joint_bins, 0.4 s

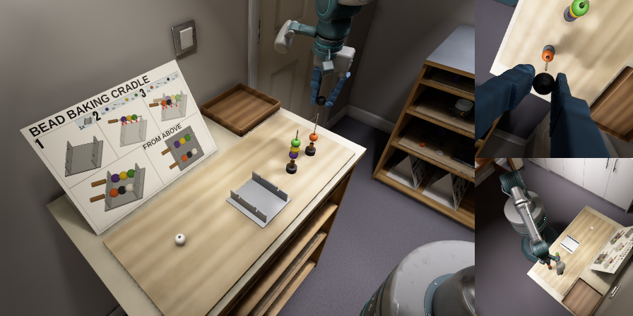R joints 42 28 96 0 55 47, 447 -379 204, 1 0 -100, 100 0 1, 25. Torso joints 227. Camera 306 313 661, 35 -61 -71, -88 -48 -2

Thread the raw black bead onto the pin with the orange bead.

127 131 134 128 119 128 67 128
